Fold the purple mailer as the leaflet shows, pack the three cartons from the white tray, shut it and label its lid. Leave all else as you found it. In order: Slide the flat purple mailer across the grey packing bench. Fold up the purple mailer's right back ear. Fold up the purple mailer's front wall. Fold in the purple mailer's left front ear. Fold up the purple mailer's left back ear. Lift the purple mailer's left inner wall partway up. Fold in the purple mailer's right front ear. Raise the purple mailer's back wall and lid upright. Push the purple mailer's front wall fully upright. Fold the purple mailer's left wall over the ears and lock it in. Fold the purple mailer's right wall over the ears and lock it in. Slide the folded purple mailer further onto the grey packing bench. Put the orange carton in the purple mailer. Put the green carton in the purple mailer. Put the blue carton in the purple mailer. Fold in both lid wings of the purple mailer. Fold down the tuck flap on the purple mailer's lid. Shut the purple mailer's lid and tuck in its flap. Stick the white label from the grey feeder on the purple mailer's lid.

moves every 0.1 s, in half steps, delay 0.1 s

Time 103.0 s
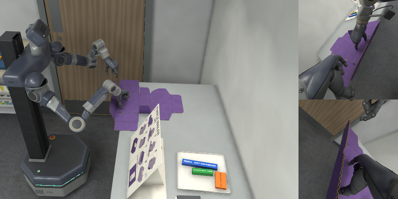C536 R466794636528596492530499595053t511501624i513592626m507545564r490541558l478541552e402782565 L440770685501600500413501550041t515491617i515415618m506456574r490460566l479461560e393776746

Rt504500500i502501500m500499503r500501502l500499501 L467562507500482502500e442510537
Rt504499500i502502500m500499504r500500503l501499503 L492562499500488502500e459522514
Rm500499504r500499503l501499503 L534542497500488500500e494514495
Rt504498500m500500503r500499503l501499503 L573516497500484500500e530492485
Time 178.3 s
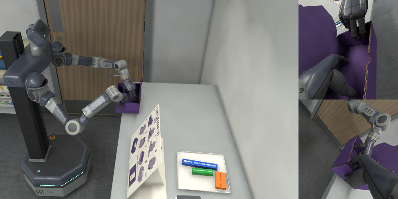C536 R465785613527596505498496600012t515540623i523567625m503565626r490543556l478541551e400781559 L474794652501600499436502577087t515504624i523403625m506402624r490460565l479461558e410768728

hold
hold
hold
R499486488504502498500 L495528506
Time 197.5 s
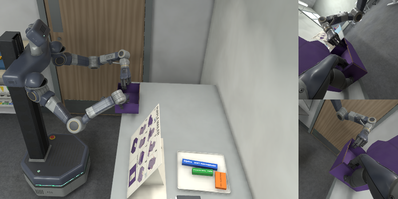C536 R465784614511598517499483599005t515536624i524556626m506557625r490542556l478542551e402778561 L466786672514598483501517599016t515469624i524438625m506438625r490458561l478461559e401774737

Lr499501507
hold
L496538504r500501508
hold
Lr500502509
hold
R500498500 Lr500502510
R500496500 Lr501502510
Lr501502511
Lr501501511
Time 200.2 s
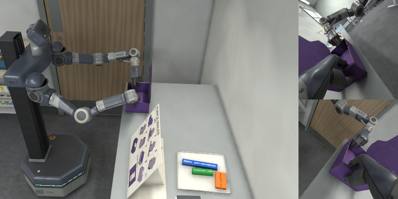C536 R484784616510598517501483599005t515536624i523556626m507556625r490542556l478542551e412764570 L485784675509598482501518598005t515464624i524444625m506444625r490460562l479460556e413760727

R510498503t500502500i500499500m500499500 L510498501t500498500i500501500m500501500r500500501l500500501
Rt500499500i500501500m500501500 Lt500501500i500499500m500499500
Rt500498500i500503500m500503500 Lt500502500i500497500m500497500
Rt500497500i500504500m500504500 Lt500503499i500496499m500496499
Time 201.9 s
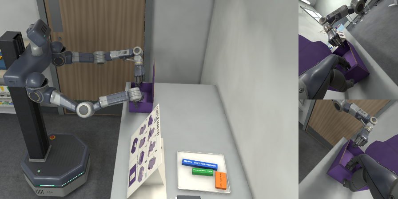C536 R488780617511598517501483599030t515524624i523569626m507569625r490540566l479540559e415759573 L489780676510598483501517598029t515475624i524431625m507431625r490460566l478460559e415755723

R496438500 L496438500
R496464500 L496466502
L498490500
R498500500 L498500500
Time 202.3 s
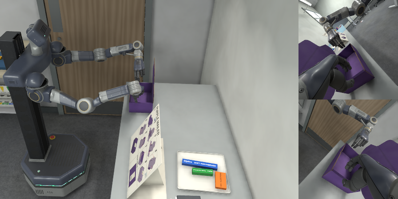C536 R488770617511598517501483599030t515524624i523569626m507569625r490540566l479540559e416752574 L489770676510598483501517598029t515475624i524431625m507431625r490460566l478460559e416749722

hold
hold
hold
R494500499
R494500499 L494498499
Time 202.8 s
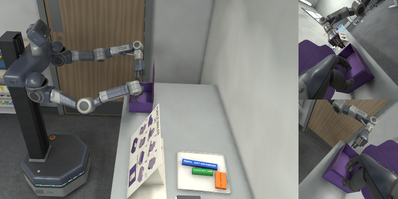C536 R488770617511598517501483599030t515524624i523569626m507569625r490540566l479540559e416752574 L489770676510598483501517598029t515475624i524431625m507431625r490460566l478460559e416748722

hold
hold
L498500500
R496496500 L498498500
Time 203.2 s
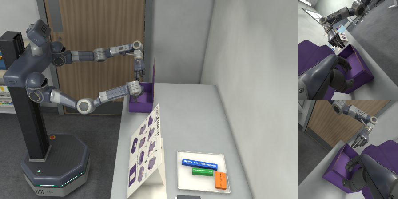C536 R488770617511598517501483599030t515524624i523569626m507569625r490540566l479540559e416752574 L489770676510598483501517598029t515475624i524431625m507431625r490460566l478460559e416749722

R496490500e500486498 L496490500e502484496
R496480500e500476498 L496478500e502474496
R496470500e502468502 L496470500e503468494
R496464500e502462504 L496464500e503462494
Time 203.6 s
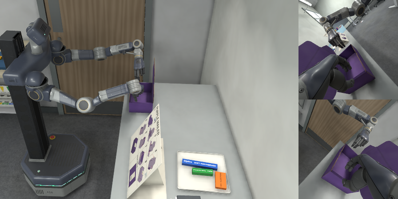C536 R488767617511598517501483599030t515524624i523569626m507569625r490540566l479540559e416750573 L489767676510598483501517598029t515475624i524431625m507431625r490460566l478460559e416746722

R498456500e502454504 L496456500e503454494
R496450500e503450506 L496450500e503450492
R496448500e503448506 L498448500e503448492
R496450502e502450504 L496450500e503450492
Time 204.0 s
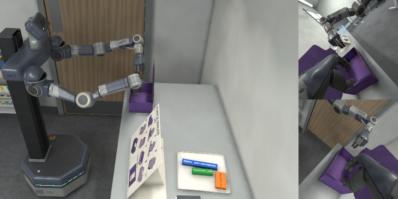C536 R488757617511598517501483599030t515524624i523569626m507569625r490540566l479540559e416741573 L489757676510598483501517598029t515475624i524431625m507431625r490460566l478460559e416737722

R496452500e502450504 L496454500e503452494
R498456500e502452504 L496456500e503454494
R498458500e502454504 L496456500e503454494
R496456500e502454504 L496456500e503454494
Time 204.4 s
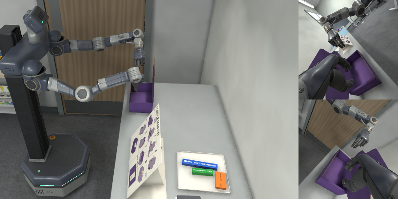C536 R488746617511598517501483599030t515524624i523569626m507569625r490540566l479540559e416731573 L489746676510598483501517598029t515475624i524431625m507431625r490460566l478460559e416727722

R496456500e502454504 L496456500e503454494
R496460500e502456502 L496460500e503456494
R496462500e502458504 L496462500e503458494
R496456500e502454504 L498456500e503454492
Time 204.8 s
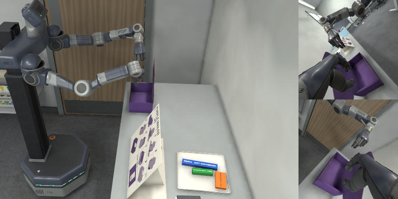C536 R488737617511598517501483599030t515524624i523569626m507569625r490540566l479540559e416721573 L489737676510598483501517598029t515475624i524431625m507431625r490460566l478460559e416717722

R496454502e502450504 L496454500e503452492
R496454500e502452504 L496456500e503452494
R496458500e502454504 L496458500e503454494
R496456500e502452504 L496456500e503454494
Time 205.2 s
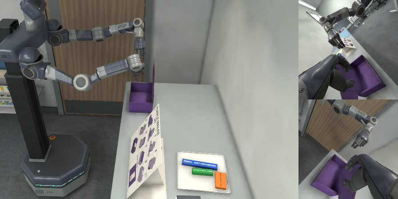C536 R488727617511598517501483599030t515524624i523569626m507569625r490540566l479540559e416712573 L489727676510598483501517598029t515475624i524431625m507431625r490460566l478460559e416708722

R496454500e502452504 L496454500e503452494
R496456500e502452504 L496456500e503452494
R496458500e502452504 L496456500e503454494
R496454500e502450504 L496454500e503452492
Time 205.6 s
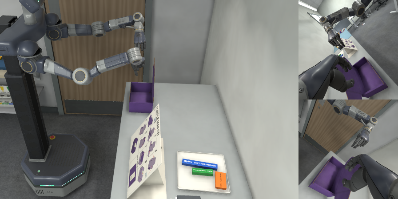C536 R488718617511598517501483599030t515524624i523569626m507569625r490540566l479540559e416702573 L489718676510598483501517598029t515475624i524431625m507431625r490460566l478460559e416698722

R496456500e502452504 L496454500e503452492
R496462500e502456504 L496462500e503456494
R496470500e502462504 L494472499e500464496
R496478500e502472504 L496480500e502474498
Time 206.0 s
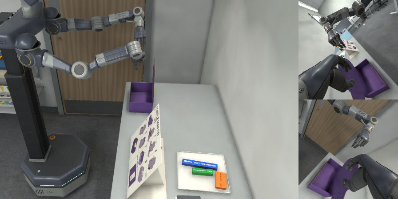C536 R488709617511598517501483599030t515524624i523569626m507569625r490540566l479540559e416692573 L489709676510598483501517598029t515475624i524431625m507431625r490460566l478460559e416688722

L496488500
R498496500
hold
R496496502
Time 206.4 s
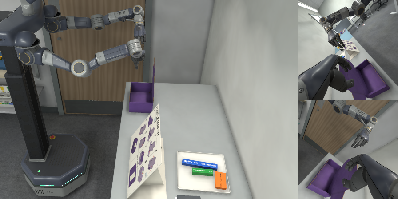C536 R488707617511598517501483599030t515524624i523569626m507569625r490540566l479540559e416690573 L489707676510598483501517598029t515475624i524431625m507431625r490460566l478460559e416685723

hold
hold
B501498501
B504494504
B508487508
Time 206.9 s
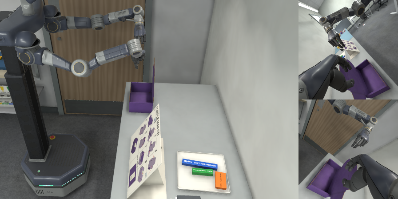C536 R488707617511598517501483599030t515524624i523569626m507569625r490540566l479540559e416689573 L489707676510598482501518598029t515475624i524431625m507431625r490460566l478460559e416685723

B513479513
L501500492 B518472517
B522467521
B525462525
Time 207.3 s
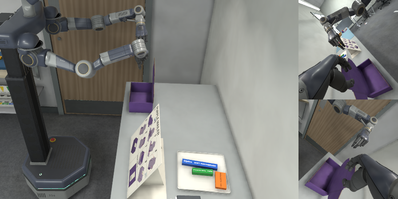C536 R494707615510598517497483599030t515524624i523569626m507569625r490540566l479540559e424689568 L493707674511598483497518598029t515475624i524431625m507431625r490460566l478460559e419685717

B528457528
B531452530
B533449533
B535446535
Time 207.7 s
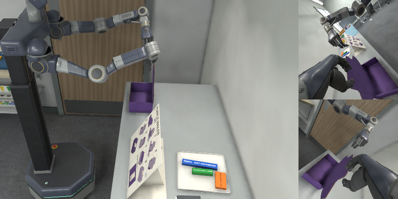C536 R508707611509598518489483598030t515524624i523569626m507569625r490540566l479540559e443689557 L502707669512598484489518598029t515475624i524431625m507431625r490460566l478460559e425685706

B537444536
B538443536
B538443537
B538444537
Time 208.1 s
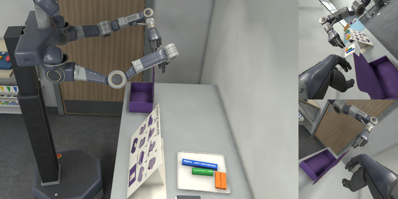C536 R528707606507598519478483596030t515524624i523569626m507569625r490540566l479540559e468689546 L515707663514598485478517596029t515475624i524431625m507431625r490460566l478460559e434685692

B537445536
B535447534
B533450532
B530454529
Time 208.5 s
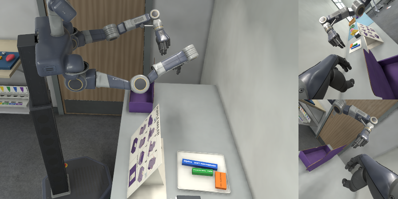C536 R548707604504598520467483593030t515524624i523569626m507569625r490540566l479540559e495689538 L529707660515598487467517593029t515475624i524431625m507431625r490460566l478460559e444685679

B527458527
B524463524
B520469520
B516475516
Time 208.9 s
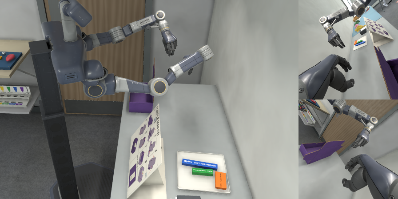C536 R565707604503598520459483589030t515524624i523569626m507569625r490540566l479540559e520689534 L540707658516598489459517590029t515475624i524431625m507431625r490460566l478460559e455685669

B512481512
B507488507
hold
hold
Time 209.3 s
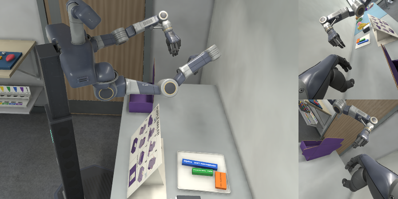C536 R570707605502598520456483588030t515524624i523569626m507569625r490540566l479540559e526690533 L545707657517598489456517588029t515475624i524431625m507431625r490460566l478460559e458685667

hold
hold
hold
hold
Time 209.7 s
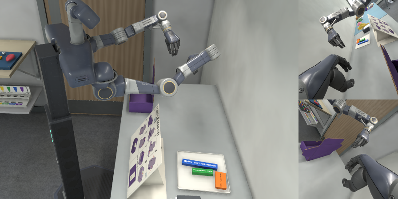C536 R569706605502598520456483588030t515524624i523569626m507569625r490540566l479540559e525689533 L543707658517598489456518588029t515475624i524431625m507431625r490460566l478460559e458685667

hold
hold
hold
hold
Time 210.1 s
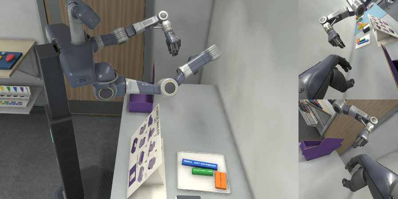C536 R570707605502598520456483588030t515524624i523569626m507569625r490540566l479540559e526689533 L544707658517598489456517588029t515475624i524431625m507431625r490460566l478460559e458685666

hold
Re502488497
Re504480486
Re505476482
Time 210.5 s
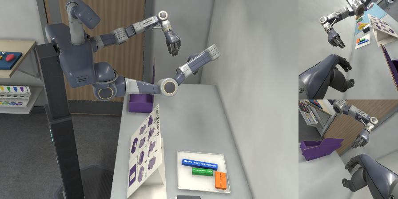C536 R570707605502598520456483588030t515524624i523569626m507569625r490540566l479540559e526689532 L544707658517598489456517588029t515475624i524431625m507431625r490460566l478460559e458685666

Re504476486
Re505472489
Re504472490
Re504474490
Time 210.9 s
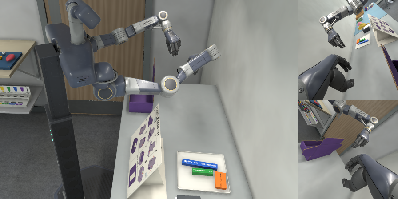C536 R570707605502598520456483588030t515524624i523569626m507569625r490540566l479540559e527682526 L544707658517598489456517588029t515475624i524431625m507431625r490460566l478460559e458685666

Re500472493 Le505494496
Re499472494
Re499470497
Re498470499
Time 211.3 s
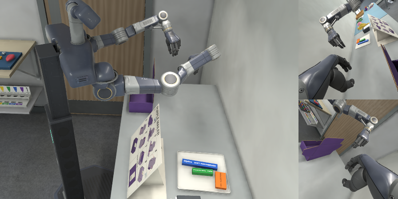C536 R570707605502598520456483588030t515524624i523569626m507569625r490540566l479540559e527678524 L544707658517598489456517588029t515475624i524431625m507431625r490460566l478460559e458685667

hold
hold
hold
E499500
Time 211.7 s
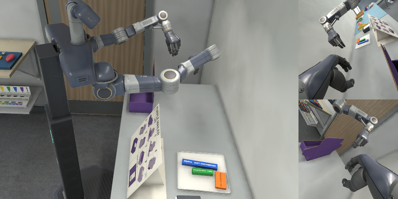C536 R570707605502598520456483588030t515524624i523569626m507569625r490540566l479540559e527674523 L544707658517598489456517588029t515475624i524431625m507431625r490460566l478460559e458685667

E486502
E459506
E426512
E400516
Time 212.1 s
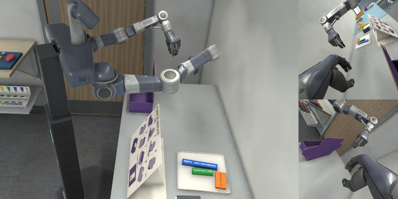C536 R570707605502598520456483588030t515524624i523569626m507569625r490540566l479540559e527674523 L544707658517598489456517588029t515475624i524431625m507431625r490460566l478460559e458685667

E389518
E396516
E421512
hold
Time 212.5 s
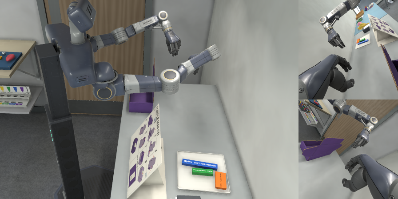C536 R570707605502598520456483588030t515524624i523569626m507569625r490540566l479540559e527674523 L544707658517598489456517588029t515475624i524431625m507431625r490460566l478460559e458685667

hold
hold
hold
hold
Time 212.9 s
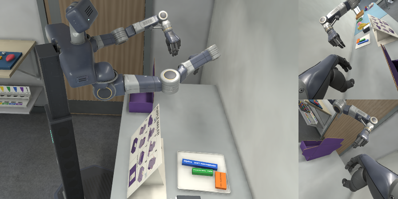C536 R570707605502598520456483588030t515524624i523569626m507569625r490540566l479540559e527674523 L544707658517598489456517588029t515475624i524431625m507431625r490460566l478460559e458685667

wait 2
R499506486500516502500t500493500i500507499m500507500
R501514472498532502500t500485500i500515499m500515500e501504434
R503520455498536504500t500482500i500518500m500518500e496504422
R503524447500536504500
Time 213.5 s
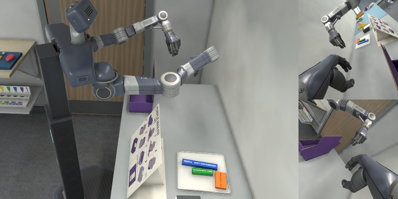C536 R570709602503598519467483593043t515518624i523576625m507576625r490540566l479540559e527675515 L544707658517598489456518588029t515475624i524431625m507431625r490460566l478460559e458685667

R506530441500536504500
R508534437500534504500
R509540431498534504500e478510428
R510542425498536504500e475502430
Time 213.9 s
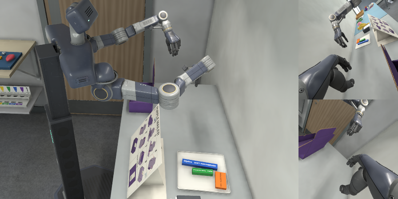C536 R572715589505598518494483598068t515506624i523588626m507588625r490540566l479540559e524677496 L544707658517598489456517588029t515475624i524431625m507431625r490460566l478460559e458685666

R512544420498536502500
R511548416498536502500
R513548416498536504500
R515550414498534504500e469508451
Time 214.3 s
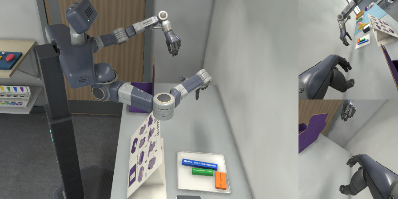C536 R575726572507599515522484596068t515505624i523589626m507588625r490540566l479540559e517679480 L544707658517598489456517588029t515475624i524431625m507431625r490460566l478460559e458685666

R517552414498534504500e469506455
R519552416498536504500e472506463
R519550416498536504500e475504468
R521548415498536502500e479504474
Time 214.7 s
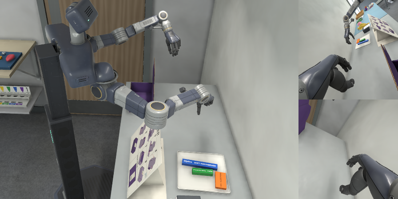C536 R580737553507599512548486587068t515505624i523589626m507588625r490540566l479540559e510680469 L544707657517598489456517588029t515475624i524431625m507431625r490460566l478460559e458685666

R522548417498536502500e482504480
R524548419498534504500e487504487
R524544421498534504500e491502491
R526542423498536502500
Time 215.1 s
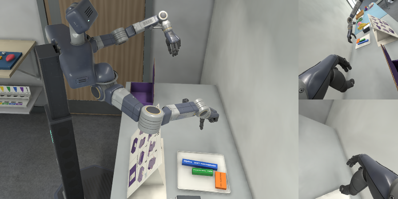C536 R585749534507599509570489570068t515505624i523589626m507588625r490540566l479540559e505681463 L544707657517598489456517588029t515475624i524431625m507431625r490460566l478460559e458685666

R526540425496536502500
R526538425496536504500
R524534425498536504500e509494507
R524532425498536502500
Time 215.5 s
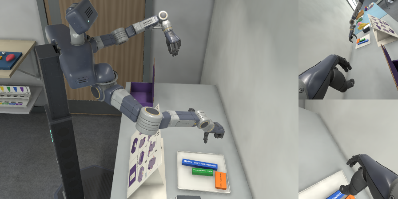C536 R591758516506600506587492548068t515505624i523589626m507588625r490540566l479540559e503682462 L544707657517598489456517588029t515475624i524431625m507431625r490460566l478460559e458685666

R524530425498536502500
R523528427498536504500
R523526427496534504500e518498518
R521526427496534502500
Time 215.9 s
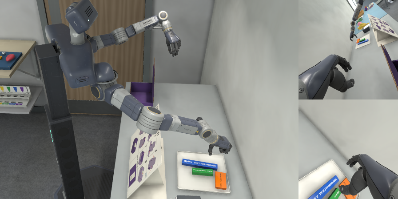C536 R597766499504600504597495522068t515505624i523589626m507588625r490540566l479540559e505681464 L544707657517598489456517588029t515475624i524431625m507431625r490460566l478460559e458685666

R517526430498536502500
R512528436498536504500e511528513
R507534453496532504500e510534515
R503536470496528502500e514534519
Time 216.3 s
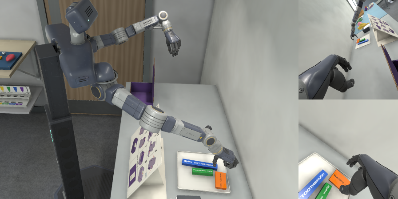C536 R602772484501600502600499496068t515505624i523589626m507588625r490540566l479540559e507684466 L544707657517598489456517588029t515475624i524431625m507431625r490460566l478460559e458685666

R501522486498516500500
hold
hold
hold
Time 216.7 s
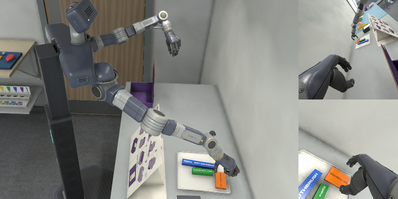C536 R602778479500600501598500482068t515505624i523589626m507588625r490540566l479540559e509688468 L544707657517598489456517588029t515475624i524431625m507431625r490460566l478460559e458685666

hold
hold
R498498504
hold
R496498502
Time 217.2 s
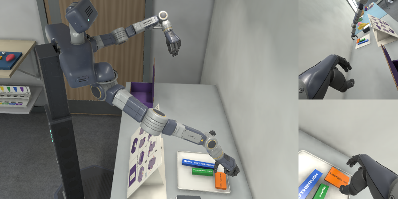C536 R602778480500600500598500483068t515505624i523589626m507588625r490540566l479540559e509688468 L544707657517598489456517588029t515475624i524431625m507431625r490460566l478460559e458685666

hold
hold
R492524503t500502500i500498500m499498500
R490550503
R490556505
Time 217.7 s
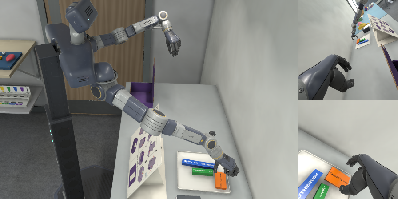C536 R602780480500600500598500483068t515506624i523588626m507588625r490540566l479540559e509690469 L544707657517598489456517588029t515475624i524431625m507431625r490460566l478460559e458685666

R494544503500500500500
R496534500
R496524500e508522515
R496512502e509508513
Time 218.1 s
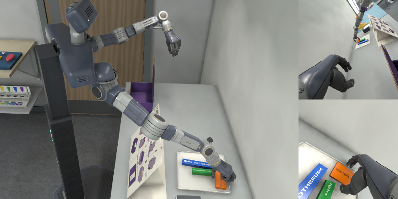C536 R601791480500600500598500483065t515507624i523587626m506587625r490540566l479540559e509698472 L544707657517598489456517588029t515475624i524431625m507431625r490460566l478460559e458685666

Re505506508
Rm501501501
Rt500505500i500497500m501497501
Rt500506500i500496500m500496501
